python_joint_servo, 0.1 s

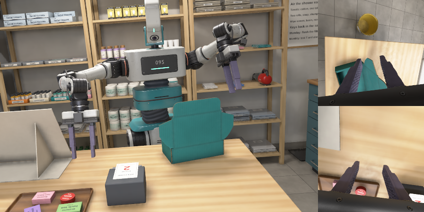R joints 83 54 -79 68 77 -80 28, 604 -445 87, 24 -6 -97, 24 97 0, 59. L joints 122 33 -111 84 99 -75 -41, 607 189 265, 41 0 -91, 91 0 41, 46. Torso joints 402. Base. Camera 1668 -415 497, -94 24 -23, 27 96 -7
right.servo_j([1.441, 0.941, -1.379, 1.186, 1.352, -1.404, 0.482])
right.gripper.move(0.059)
left.servo_j([2.136, 0.572, -1.930, 1.464, 1.724, -1.310, -0.721])
left.gripper.move(0.046)
torso.move(0.402)
base.move(0.000, 0.000, 0.000)

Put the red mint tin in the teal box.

right.servo_j([1.439, 0.926, -1.381, 1.160, 1.352, -1.401, 0.472])
left.servo_j([2.126, 0.563, -1.931, 1.444, 1.726, -1.308, -0.732])
base.move(0.018, 0.000, 0.000)
